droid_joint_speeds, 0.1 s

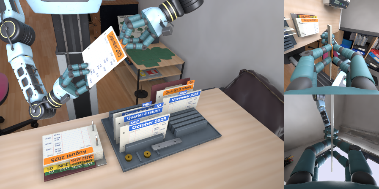R joints 45 -8 -65 12 6 99 53, 494 65 1088, 1 75 66, 10 -66 75, 0, tips 19 -6 131, 19 8 131, -19 8 131, -19 -6 130. L joints 94 62 -95 86 -35 70 -71, 515 189 1195, -1 -82 -57, 11 -56 82, 1, tips 19 10 128, 19 -7 128, -19 -7 128, -19 10 129. Torso joints 832. Base. Camera 1111 73 1438, -77 23 -59, 25 97 6

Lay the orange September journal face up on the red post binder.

[-0.11, 0.36, -0.32, 0.70, 0.32, -0.34, -0.10, 1.00, 0.000, 0.000, 0.000, 0.000, 0.000, 0.000, 0.000, 0.000, 0.000, 0.000, 0.000, 0.000, 0.35, 0.01, -0.02, -0.14, -0.17, 0.36, 0.61, 0.99, 0.000, 0.000, 0.000, 0.000, 0.000, 0.000, 0.000, 0.000, 0.000, 0.000, 0.000, 0.000, -0.006, 0.000, 0.000, 0.00]
